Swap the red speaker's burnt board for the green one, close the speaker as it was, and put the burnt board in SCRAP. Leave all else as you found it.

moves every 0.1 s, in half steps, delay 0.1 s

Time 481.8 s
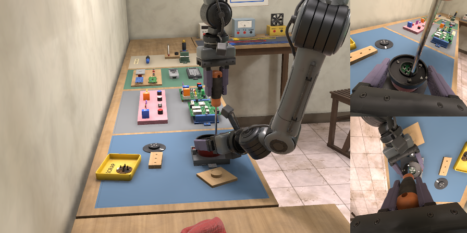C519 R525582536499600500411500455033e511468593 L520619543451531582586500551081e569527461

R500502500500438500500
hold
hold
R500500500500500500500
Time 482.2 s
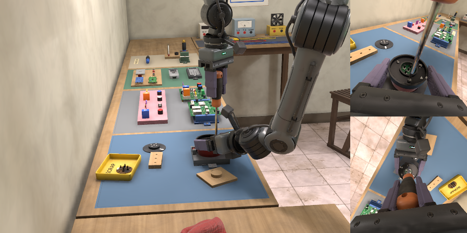C519 R525582536499600500433499425033e511469594 L520619543451531582586500551081e569527461

hold
R500502500
R500512500
R500522500500508500500
R500516500500550500500
R501512502498594501500
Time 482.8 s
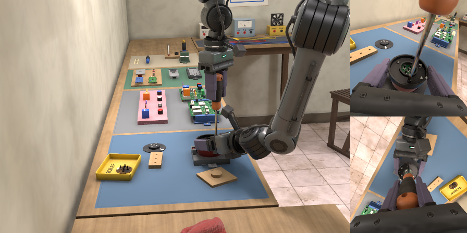C519 R524584536499600500423500437033e512472594 L520619543451531582586500551081e569527461

R501512502498614501500
R500512500500618500500
R500512500500620500500
R503512501498620501500
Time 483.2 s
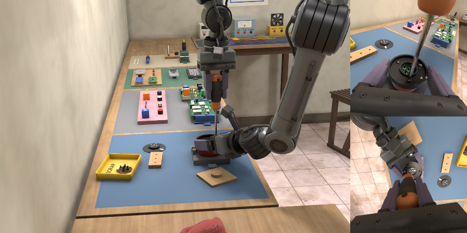C519 R524584535499600502402499519033e513481598 L520619543451531582586500551081e569527461

R501512502498620501500
R501512502497620499500e510534515
R501512502497620499500e507522512
R502512499498620501500e503510507
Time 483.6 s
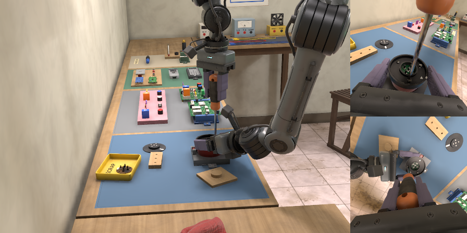C519 R524584536500600502443498582033e515487601 L520619543451531582586500551081e569527461

R502512499498620501500e501506504
R502512499497614499500e501506508
R502510499496586500500e503512512
R502510499496558501500e504514511
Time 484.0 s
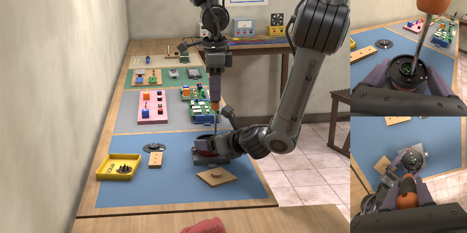C519 R524584536501600502524498597033e515487601 L520619543451531582586500551081e569527461

R502510499498544501500e500502506
R502512499497540499500e498498505
R502510499496540500500
R503508501498540501500
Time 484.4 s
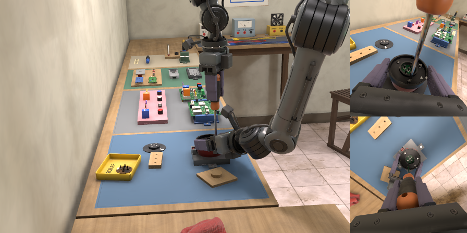C519 R524585536501600501554498584033e515488602 L520619543451531582586500551081e569527461

R502508499500540500500
R500508500500540500500e504510505
R501508502497540499500e498496505
R501506502497540499500e497494503
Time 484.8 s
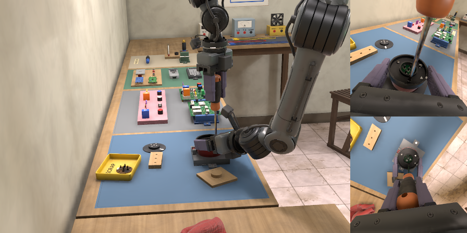C519 R524585536501600501577498564033e515488602 L520619543451531582586500551081e569527461

R503504501500540500500
R502504499500546500500
R502504499500572500500e502508506
R502506499499602498500e504510509
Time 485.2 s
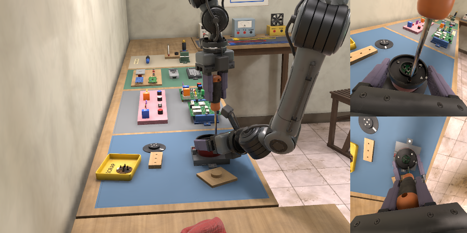C519 R524585536501600500594499534033e515489603 L520619543451531582586500551081e569527461

R502504499497616499500e503508507
R503504501498614501500e504510509
R502504499497586499500
R502504499497556499500e505512507
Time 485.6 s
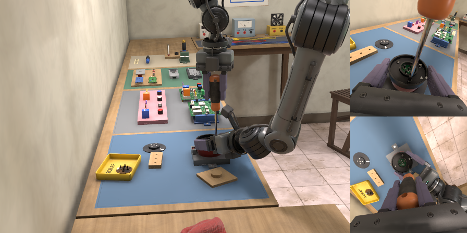C519 R524585536500600500589500455033e516491605 L520619543451531582586500551081e569527461

R502504499497542499500e498496501
R502504499497540499500
R500500500500498500500
hold
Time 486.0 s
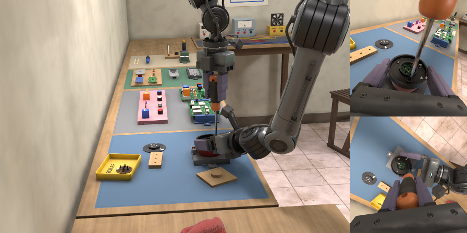C519 R524585536500600499573500431033e516491605 L520619543451531582586500551081e569527461

hold
R500500500
hold
hold
R502502499500512500500e499496498
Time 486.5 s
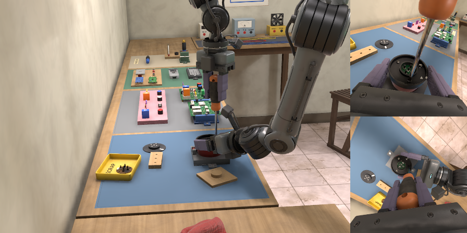C519 R524585536500600499578500438033e516490604 L520619543451531581586500551081e569527461

R501504497499528498500e497492497
R501506497499544498500
R503506497497558499500
R504506499498546501500
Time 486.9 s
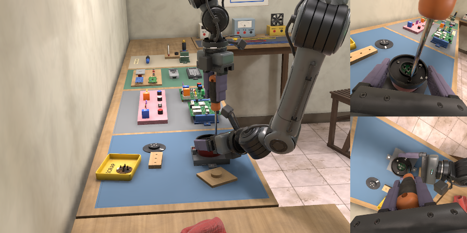C519 R524585536500600500555500417033e516491604 L520619543451531582586500551081e569527461

R502506499497522499500
R502506499497506499500
hold
hold
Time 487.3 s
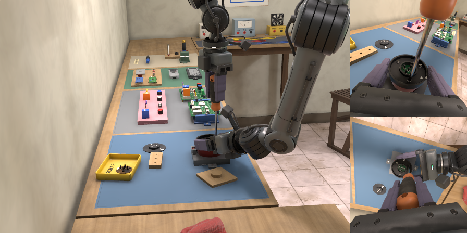C519 R524585536500600500547500412033e516492604 L520619543451531582586500551081e569527461

R501500497
R501492497
R501488497497466499500
R501490497497420499500e486468497
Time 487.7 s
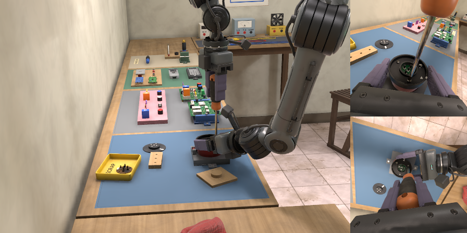C519 R525584536500600499556499417033e516491605 L520619543451531582586500551081e569527461

R498496501500396500500e485460489
R498498501500390500500
R500500500500390500500
R500500500500390500500e489462478
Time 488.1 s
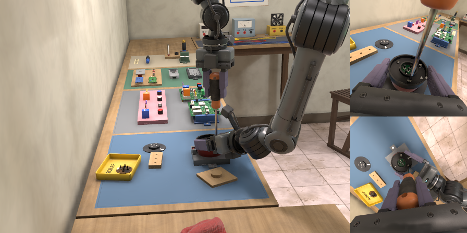C519 R524583536501600499600499494033e513483602 L520619543451531581586500551081e569527461

R500500500500388500500
R498498501500388500500
R500498500500390500500
R499500498500390500500e497460471
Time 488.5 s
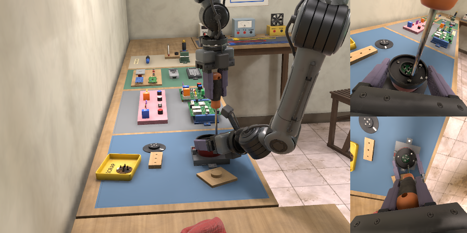C519 R524583536501600500578499563033e511475597 L520619543451531581586500551081e569527461

R501500497500388500500
R500500500500388500500e500478483
R501500502500390500500e500498496
R500498500500390500500e501506502
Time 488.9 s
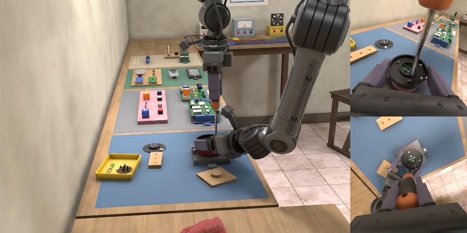C519 R524583536501600501505499600033e511470593 L520619543451531581586500551081e569527461

R501498497500388500500e501500497
R500500500500388500500e500498500
R500500500500388500500e501506502
R501500502500390500500e500504504
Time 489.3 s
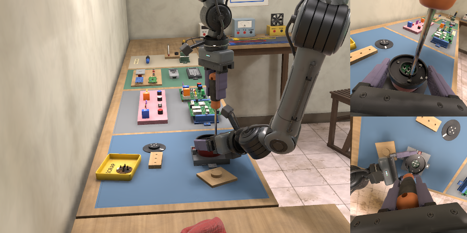C519 R524583536500600502428499570033e512471593 L520619543451531582586500551081e569527461

R500500500500390500500e499496503
R500500500500388500500e500500500
R500500500500388500500e499494498
R501500502499388498500e498494501
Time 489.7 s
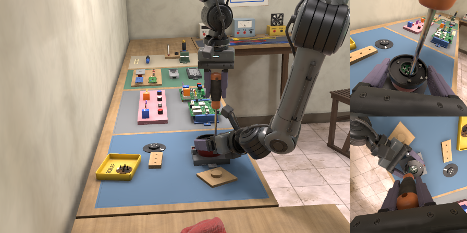C519 R525583536499600501400499493033e512470593 L520619543451531581586500551081e569527461

R500498500499388498500e499500503
R500498500500390500500e499498503
R502500499500422500500e500502504
R500500500500468500500
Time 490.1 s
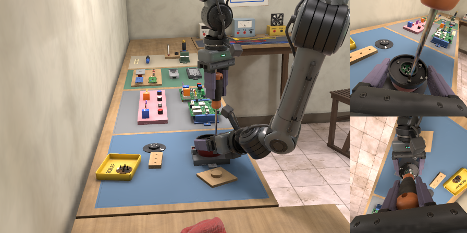C519 R525583536499600500433499426033e511470594 L520619543451531581586500551081e569527461

hold
R500500500
R500500500500500500500
hold
R500502500
R500510500
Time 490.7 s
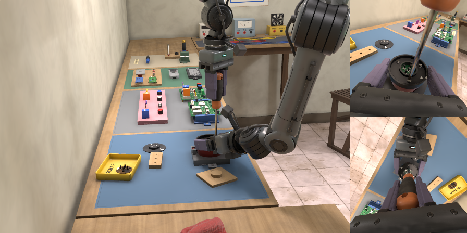C519 R525584536499600500433499425033e511470594 L520619543451531582586500551081e569527461

R500516500500514500500
R502512499500560500500
R502512499498600501500
R502512499498616501500
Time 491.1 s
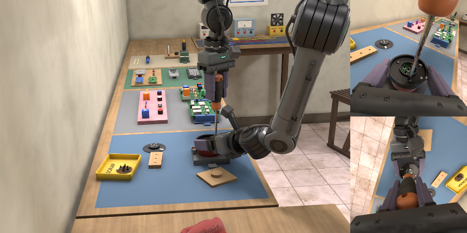C519 R525584536498600501410499457033e512475595 L520619543451531582586500551081e569527461

R500512500497620499500
R500512500497620499500
R502512499497620499500
R502512499498620501500
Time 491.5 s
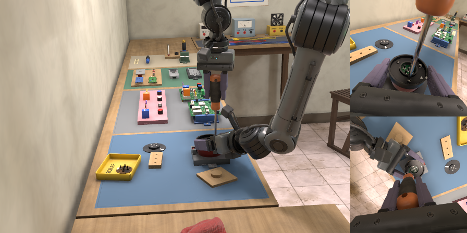C519 R524584535499600502410498544033e514484599 L520619543451531582586500551081e569527461

R503512501498620501500e508528516
R501512502496620500500e503514514
R500512500497620499500e501506508
R502512499498620501500e503510507
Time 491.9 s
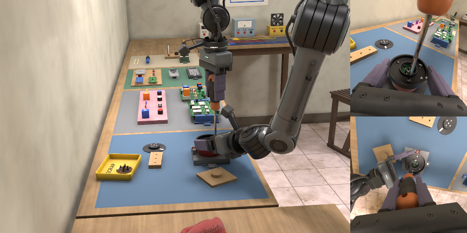C519 R524584536501600502478498598033e515487601 L520619543451531582586500551081e569527461

R504512499498620501500e502508510
R502512499496620501500e501508513
R502512499496620501500e503514514
R502512499496620501500e503510512
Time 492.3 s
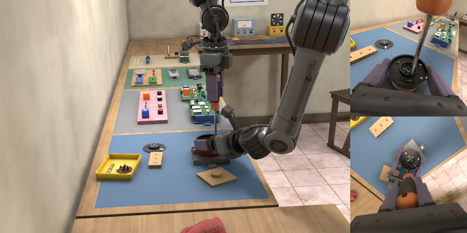C519 R524584536501600502562498578033e515488601 L520619543451531582586500551081e569527461

R502512499496620501500e505516517
R502512499496620501500e505516517
R502512499496620501500e505518517
R502512499496620501500e503510512
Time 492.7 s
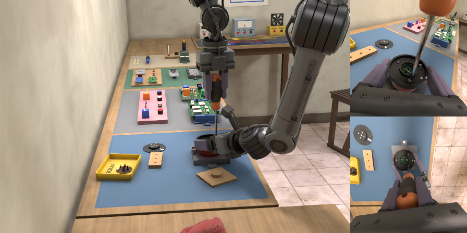C519 R524584536501600501600499501033e515490603 L520619543451531582586500551081e569527461

R502512499496620501500e505514513
R502512499496620501500e504512511
R502512499496606501500e504514511
R500512500496562501500
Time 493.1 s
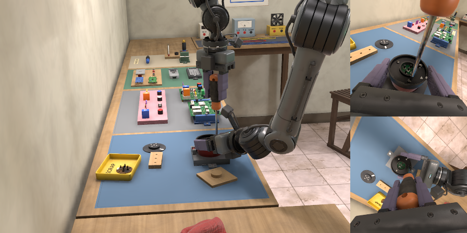C519 R524584536500600500562500422033e516491604 L520619543451531582586500551081e569527461

hold
hold
R501502497e497494503
R501492497498494501500e491478499
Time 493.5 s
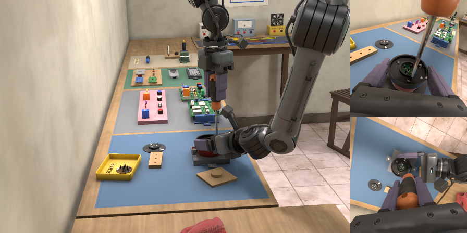C519 R525584536500600499560499420033e516491604 L520619543451531582586500551081e569527461

R500490500498452501500e484462493
R498494501500406500500e484456487
R498498501500386500500
R499498498500384500500
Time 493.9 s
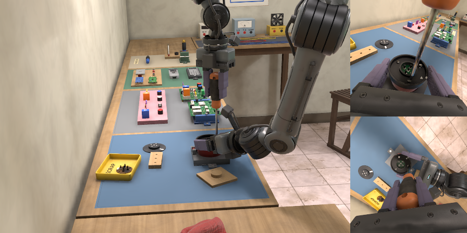C519 R524583536501600499597499476033e513483602 L520619543451531582586500551081e569527461

R500500500500382500500
R500500500500380500500
R500500500500382500500
R500498500500382500500
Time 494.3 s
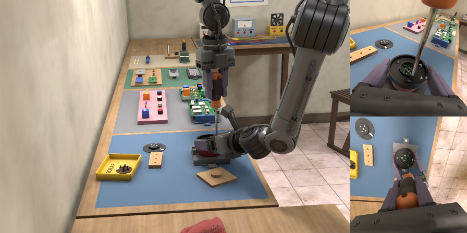C519 R524583536501600500585499552033e512476598 L520619543451531581586500551081e569527461

R500498500500382500500e498456467
R500500500500382500500
R499500498500382500500e501486487
R500500500500382500500e501506502
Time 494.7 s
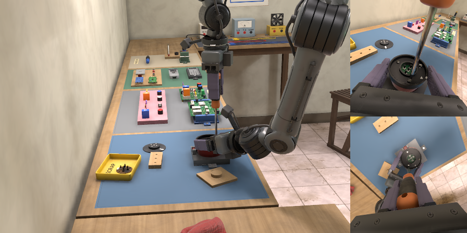C519 R524583535501600501502499600033e511469592 L520619543451531582586500551081e569527461

R500500500500382500500e500500500
R500500500498382501500e500498496
R500500500500382500500e500502504
R501500502500382500500e500506504
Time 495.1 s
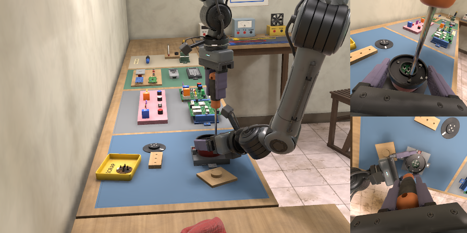C519 R524583536500600501431499572033e512469592 L520619543451531581586500551081e569527461

R502500499500382500500e500494496
R500500500500382500500e499492498
R500500500500382500500e499496503
R500500500500382500500e499492498
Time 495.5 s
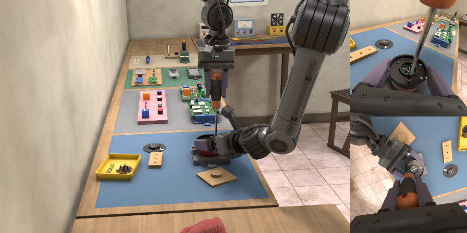C519 R525583536499600501402499480033e511469592 L520619543451531582586500551081e569527461

R500498500500382500500e499492498
R500498500499390498500
R501500502500432500500e499490498
R500500500500476500500
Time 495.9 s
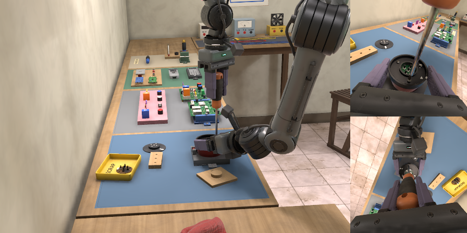C519 R525583536499600500432499427033e511466591 L520619543451531582586500551081e569527461

hold
hold
R497510499
R497520499501508502500e503530507
